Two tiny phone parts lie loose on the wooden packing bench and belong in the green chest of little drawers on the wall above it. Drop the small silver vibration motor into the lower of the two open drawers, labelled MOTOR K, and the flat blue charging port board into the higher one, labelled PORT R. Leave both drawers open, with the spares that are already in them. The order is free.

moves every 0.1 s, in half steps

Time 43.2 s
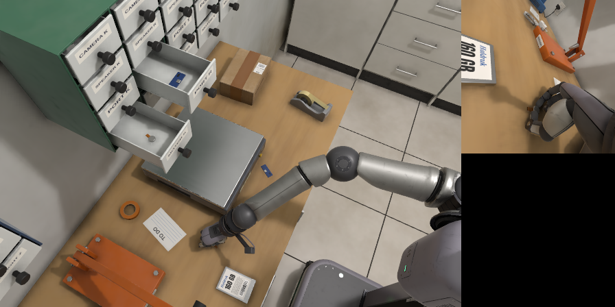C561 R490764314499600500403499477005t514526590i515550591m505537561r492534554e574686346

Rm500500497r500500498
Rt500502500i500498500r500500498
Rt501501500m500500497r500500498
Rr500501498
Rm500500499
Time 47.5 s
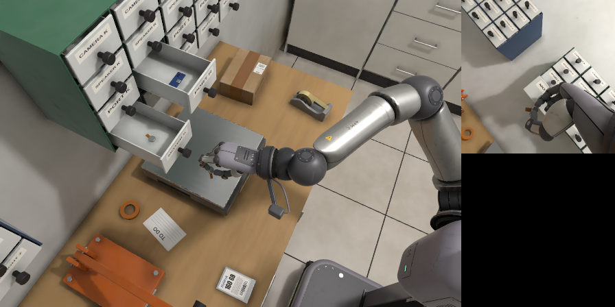C561 R492652325440578515425438522005t515526591i516549592m505538555r492536548e598634357

R504382510501516521500e513474479
R504400507500514520500
R504424504500510514500
R503446503500508511500
R501470501
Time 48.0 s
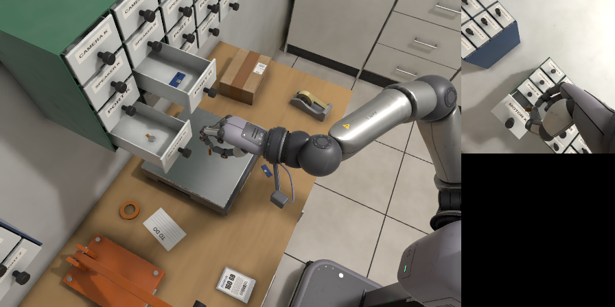C561 R492633327432571520435429528005t515526591i516549592m505538555r492536548e600629353

hold
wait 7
R500500497
hold
hold
R484500504
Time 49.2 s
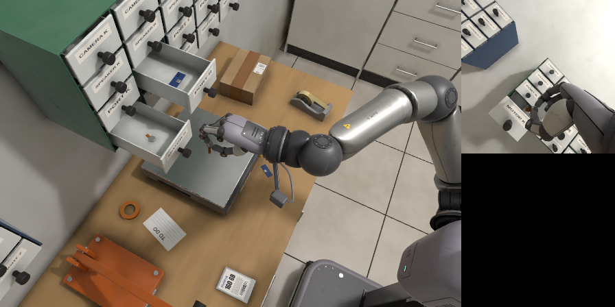C561 R492632327432570521436429529005t515526591i516549592m505538555r492536548e600629352

R467500513
R443502525
R425504535
R415504539
R415504539
